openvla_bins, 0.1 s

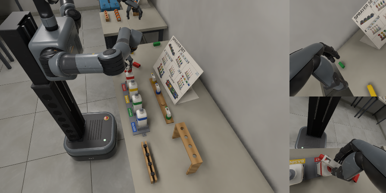R -108 -202 1161, 22 71 67, -88 -15 45, 13, tips 17 30 123, 25 59 124, 6 60 125, -13 40 63. L -82 -610 1354, 0 65 76, -100 5 -5, 68, tips 17 -4 124, 27 -89 125, 6 -89 125, -13 -41 66. Base. Camera 1720, 0 -65 -76

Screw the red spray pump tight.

128 128 128 129 154 157 0 128 128 128 128 128 128 128 128 128 128 128 127 128 128 128 128 128 128 182 128 128 128 128 128 128 128 128 128 128 128 128 128 128 128
